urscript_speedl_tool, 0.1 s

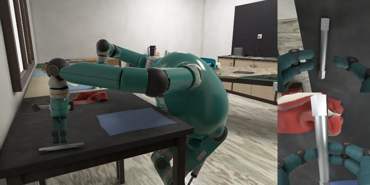R -232 247 1190, -13 99 -2, 97 14 22, 14, tips 0 -17 129, 12 14 129, -12 14 129. L -266 311 638, -6 100 -2, -27 1 96, 32, tips 0 25 129, 12 -24 130, -12 -24 130. Base. Camera 1188, -1 24 97, 100 2 0

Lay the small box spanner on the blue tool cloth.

speedl(in_tool([0.000, 0.000, 0.000, 0.00, 0.00, 0.00]), a=5) # right
rq_move(255) # right
set_thumb([0.000, 0.000, 0.000]) # right
set_index([0.000, 0.000, 0.000]) # right
set_middle([0.000, 0.000, 0.000]) # right
speedl(in_tool([0.003, 0.003, 0.090, -0.04, -0.18, 0.04]), a=5) # left
rq_move(190) # left
set_thumb([0.000, 0.000, 0.000]) # left
set_index([0.000, 0.000, 0.000]) # left
set_middle([0.000, 0.000, 0.000]) # left
set_base([0.000, 0.000, 0.00])
